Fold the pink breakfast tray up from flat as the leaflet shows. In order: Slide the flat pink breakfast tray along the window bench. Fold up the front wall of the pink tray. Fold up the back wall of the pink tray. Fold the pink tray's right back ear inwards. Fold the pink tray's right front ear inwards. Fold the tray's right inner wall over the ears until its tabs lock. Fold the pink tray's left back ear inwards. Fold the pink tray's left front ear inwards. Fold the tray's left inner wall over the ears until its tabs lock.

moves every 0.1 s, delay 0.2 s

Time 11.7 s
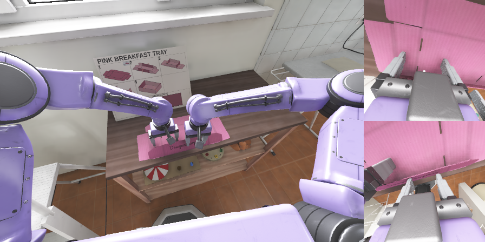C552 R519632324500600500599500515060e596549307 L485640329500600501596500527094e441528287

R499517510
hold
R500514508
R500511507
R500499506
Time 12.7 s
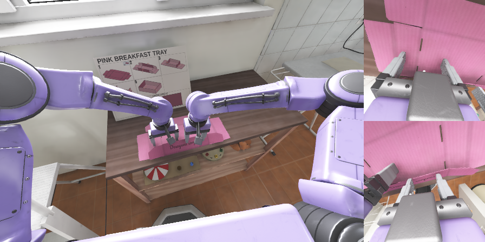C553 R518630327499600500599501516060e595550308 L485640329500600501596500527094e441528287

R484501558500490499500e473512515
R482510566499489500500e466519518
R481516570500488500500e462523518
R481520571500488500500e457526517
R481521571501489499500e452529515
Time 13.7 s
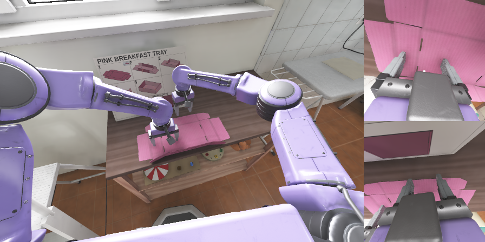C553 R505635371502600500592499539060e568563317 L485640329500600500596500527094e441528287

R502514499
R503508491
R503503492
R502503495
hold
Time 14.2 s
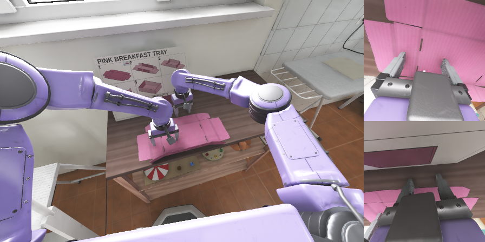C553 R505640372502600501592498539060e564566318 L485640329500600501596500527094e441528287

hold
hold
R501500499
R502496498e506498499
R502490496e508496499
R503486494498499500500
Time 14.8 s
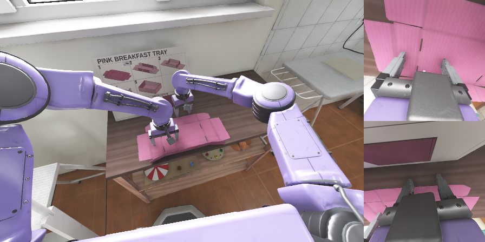C553 R505640371502600502592498539060e566565317 L485640329500600500596500527094e441528287

R503484493
R502487494
R500497504
R497508515
R496520519
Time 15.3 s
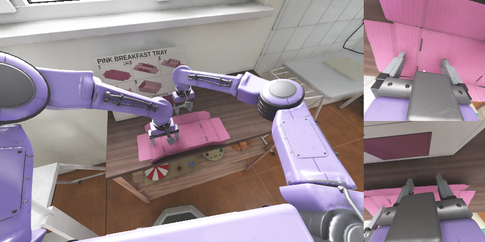C553 R506634370501600502592498538060e569562317 L485640329500600500596500527094e441528286

R496527514
R500523501
R503512491e512503500
R505497487
R505488487
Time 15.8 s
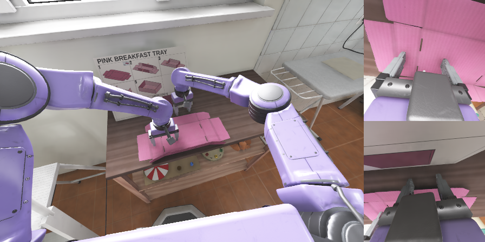C553 R505640373502600500592498539060e563566318 L485640329500600500596500527094e441528287

R505481486
R505479482498499500500
R507481476
R508485473498498501500
R509493471e526489494
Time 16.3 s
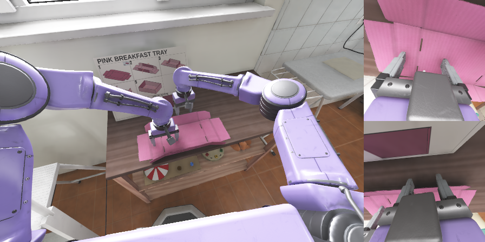C553 R506634368501600502593499538060e570561317 L485640329500600500596500527094e441528286

R509500471e525493494
R508507473e521497495
R508512476e517499496
R506517480e511503498
R505520484e508506499
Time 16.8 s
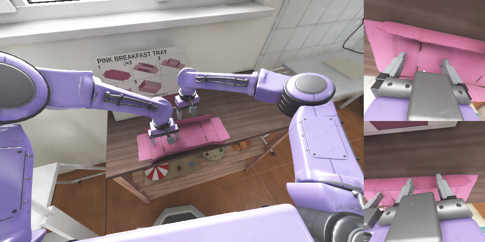C553 R510630356500600501592500539060e580557315 L485640329500600501596500527094e441528287

R503521490
R502521494
R502520496
R502520497
hold
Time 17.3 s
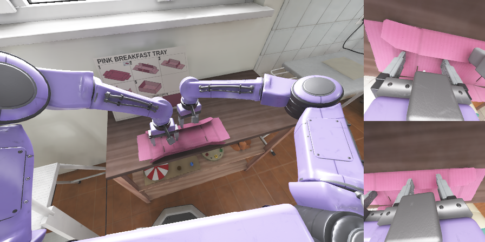C552 R511634350499600501592501539059e584558314 L485640329500600501596500527094e441529287

R502515499499500497500
R503501501499506497500
R505486504499512497500
R510473510500511498500e505484495
R516466519500507498500e508485494
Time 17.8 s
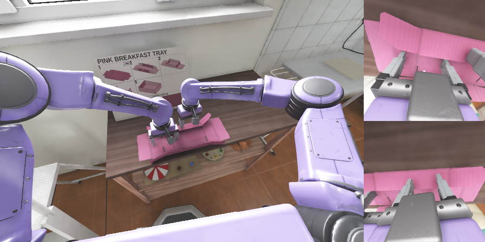C552 R512635349498600500593502537060e585558314 L485640329500600501596500527094e441529287

R525473534e508494496
R532485548e504501499
R537497557e502509501
R540505559e499514503
R541514551
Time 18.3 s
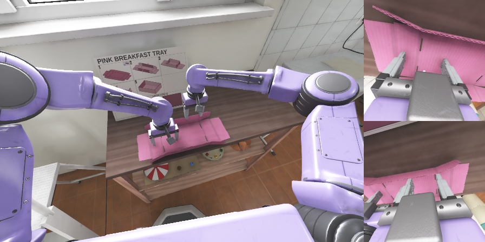C552 R519624357500600500596500527060e587554312 L485640329500600501596500527094e441528287

R541521541
R534529526
R526532515
R514526507
R507516504
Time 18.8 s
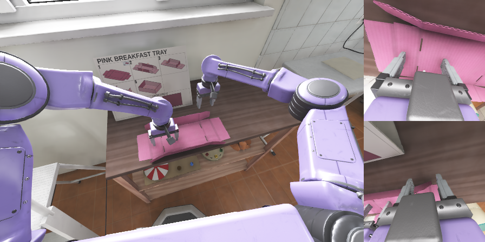C553 R535629376500600500596500527060e588559313 L485640329500600501596500527094e441528287

hold
hold
hold
hold
hold
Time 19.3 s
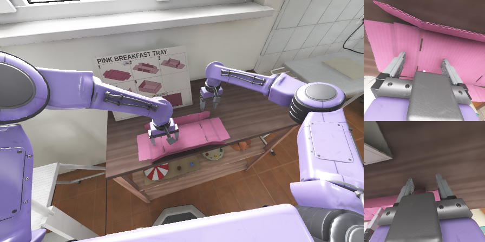C553 R539635377500600500596500527060e589562313 L485640329500600501596500527094e441528287

R500503503
R499504503
hold
hold
R500503503
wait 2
R512506489e520502492
R522508475
R527509459
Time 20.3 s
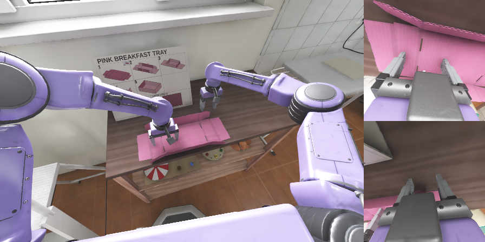C553 R539635377500600500596500527060e589562313 L485640329500600501596500527094e441528287

R521506452
R505507450e533495479
R487505454e519497487
R467505464e499497500
R454505476e482496511
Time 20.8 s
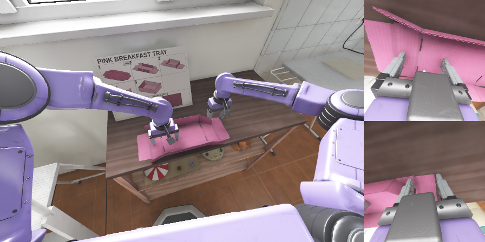C552 R546637359500600501596500527060e604561305 L485640329500600501596500527094e440528287

R448505493e466496520
R450505506e462499521
R464504513
R482503512
R510499502
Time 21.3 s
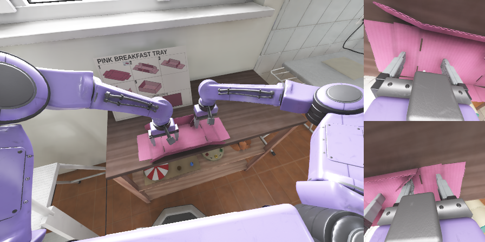C553 R528638352501600500596499527060e597559309 L485640329500600501596500527094e441528287

R533493489
R548484477e550493470
R551477469e555493462
R547473462e553495458
R541473455
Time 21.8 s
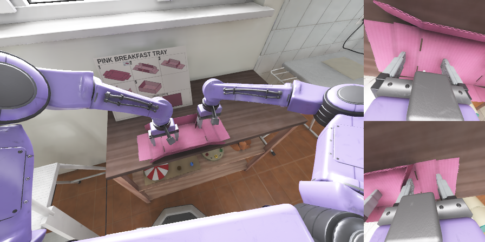C553 R536635348500600501596500527060e601558307 L485640329500600501596500527094e441528287

R535478447
R530485440
R526496436
R522507439
R517526458
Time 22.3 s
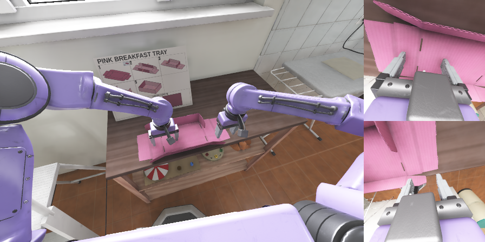C552 R551625327500600501596500527060e622557288 L485640329500600501596500527094e441529287

R512541484
R506539519e496509510
R501527547
R495512562
R488505563
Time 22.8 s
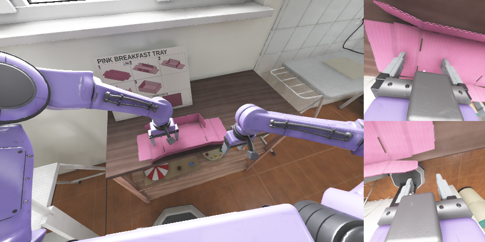C552 R557636317500600500596500527060e629564277 L485640329500600501596500527094e440528287

R476503553
R463503539
R452503520e464492537
R446503502e465494532
R450504484e473496523
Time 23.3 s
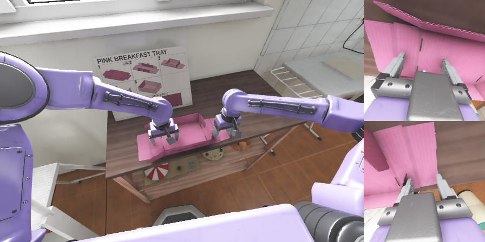C553 R549638337501600500596499527060e618559293 L485640329500600501596500527094e440528287

R459504474
R475504475
R491503485
R509501509
R525500530
